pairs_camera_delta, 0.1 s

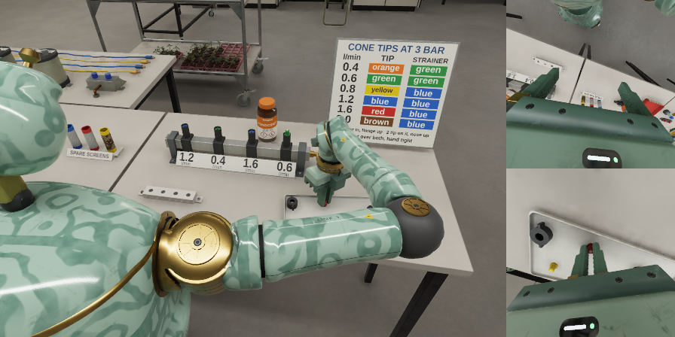R 189 83 874, 3 75 66, 88 -34 34, 10. L -471 -101 596, 3 74 67, -100 -1 6, 110. Base. Camera 674, -4 -75 -66

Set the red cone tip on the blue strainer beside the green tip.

R: position x=-2 y=-22 z=-19 rotation rx=+0.1 ry=-0.2 rz=-0.2 grip=-2 | L: position x=+0 y=+0 z=+0 | base forward=+0 left=+0 turn_left=+0.0
